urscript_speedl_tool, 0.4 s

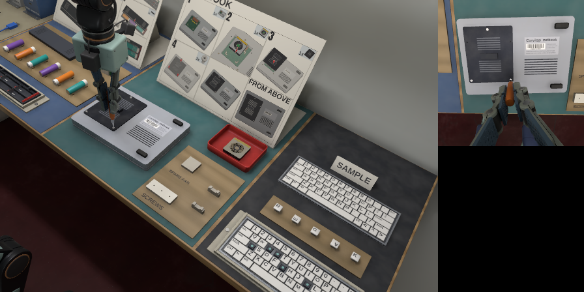R -205 626 701, 0 100 0, 94 -1 -35, 11. Base. Camera 739, 7 73 68, 100 -9 0

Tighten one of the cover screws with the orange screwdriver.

speedl(in_tool([0.002, -0.004, 0.000, 0.00, -0.01, 2.25]), a=5)
rq_move(244)
set_base([0.000, 0.000, 0.000])
